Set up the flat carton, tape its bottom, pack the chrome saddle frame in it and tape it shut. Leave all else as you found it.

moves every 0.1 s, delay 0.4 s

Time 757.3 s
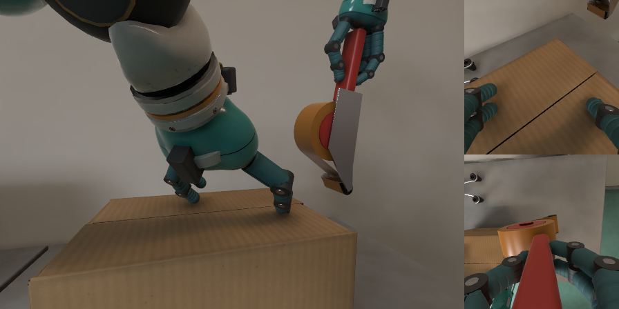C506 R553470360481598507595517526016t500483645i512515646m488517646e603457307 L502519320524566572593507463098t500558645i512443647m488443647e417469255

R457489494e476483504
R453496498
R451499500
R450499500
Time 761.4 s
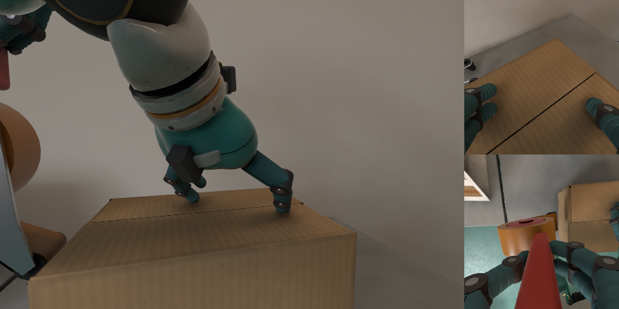C506 R444478303499600501597501524016t500483645i512515646m488517646e517439300 L502519320524566572592507463098t500558646i512443647m488443647e417469255

R504498502501500497500i500477489m500473487e498497496
Re497498497 Lm500501500
hold
R503500502
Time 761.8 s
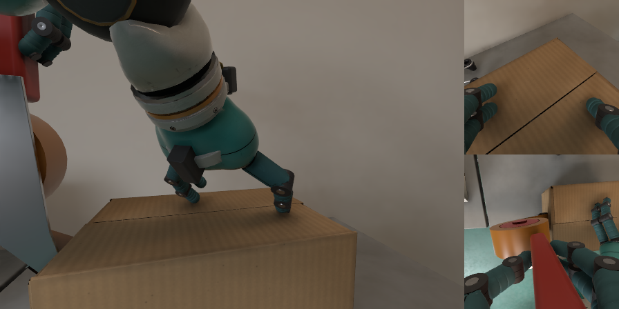C506 R450479305511599504597489524015t500484644i512516646m488517647e517436298 L502519321524565572593507463098t500558645i512443647m488443647e417469256

hold
R503500502501500495500
R503499502e491497492
R507493503501500497500e500489493 Lt500501500
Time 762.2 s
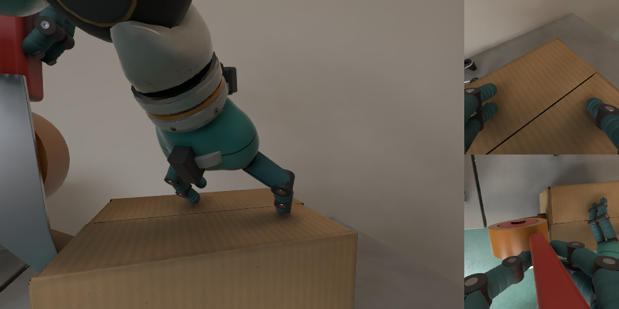C506 R450479305511599505597489524015t500484644i512516646m488517647e517435298 L502519321524565572593507463098t500558645i512443647m488443647e417469256

R512486504500500500500
R515483504499499501500
R515484505499499502500
R517486505499500503500 Lm500502501
